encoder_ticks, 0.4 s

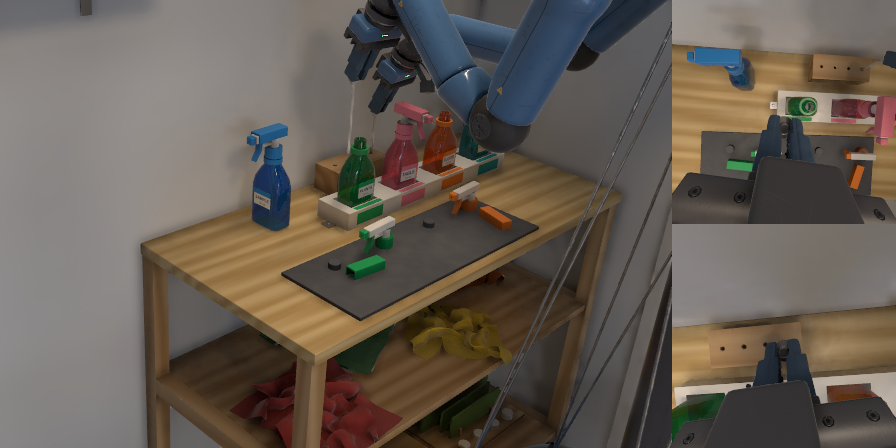R joints -13 30 62 -4 -67 9, 698 -93 177, 43 3 -90, 7 -100 0, 11. L joints -8 14 118 0 -106 0, 558 151 334, 43 -6 -90, -13 -99 0, 11. Torso joints 832. Base. Camera -515 1377 828, 59 -67 -45, -72 -69 7
1905,2394,2753,2002,1284,2152,11,1960,2207,3385,2048,843,2051,11,832,0,0,2048

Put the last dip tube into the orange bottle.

1907,2393,2890,2005,1149,2141,8,1879,2270,3331,2007,835,2111,8,832,0,0,2048
